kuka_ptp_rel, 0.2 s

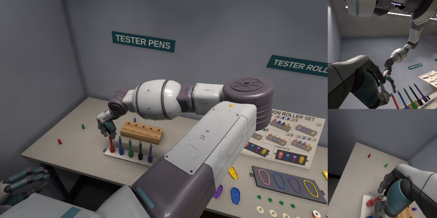R joints 126 34 -115 120 79 -41 24, 571 42 994, -4 -10 -99, 40 91 -11, 22, tips 21 37 153, 34 79 154, 9 80 154. L joints -36 9 16 137 147 -50 -123, 292 177 966, 78 -57 -26, -21 15 -97, 30, tips 22 -33 154, 30 -83 155, 6 -84 154. Torso joints 487. Base. Camera 74 -304 1598, 79 13 -60, 23 -97 8

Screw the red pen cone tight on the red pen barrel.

R: PTP_REL {A1 -0.91, A2 -0.33, A3 0.91, A4 -3.20, A5 13.13, A6 0.30, A7 -22.83}
L: PTP_REL {A1 -0.03, A2 -0.02, A3 0.03, A4 -0.06, A5 0.05, A6 -0.08, A7 -0.02}
L: GRIP(29.8)
